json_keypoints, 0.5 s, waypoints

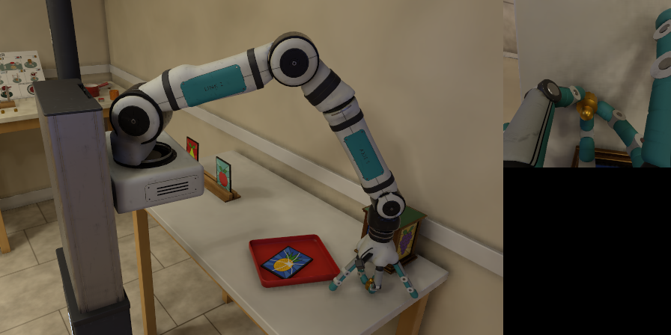R 545 -320 876, 0 0 -100, 58 82 0, 20, tips 0 -18 146, 103 -34 137, 11 15 146, -11 15 146, -103 -33 138. Base. Camera -176 -884 1591, 47 78 -42, 87 -50 4
{"arm": {"points": [544.9, -319.2, 995.9, 533.3, -336.0, 875.9, 556.4, -303.3, 875.8], "thumb": [0.0, -17.7, 145.9], "index": [103.3, -33.8, 137.0], "middle": [10.9, 14.6, 145.6], "ring": [-10.9, 14.7, 146.2], "little": [-102.9, -33.2, 137.9]}, "base": [0.0, 0.0, 0.000]}

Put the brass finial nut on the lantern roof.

{"arm": {"points": [549.7, -317.6, 1062.8, 542.7, -327.6, 942.8, 556.9, -306.3, 942.9], "thumb": [0.0, -11.0, 142.0], "index": [92.3, -30.5, 143.6], "middle": [6.1, 9.9, 142.9], "ring": [-7.5, 9.6, 143.8], "little": [-100.2, -32.3, 140.1]}, "base": [-0.2, 0.1, 0.000]}
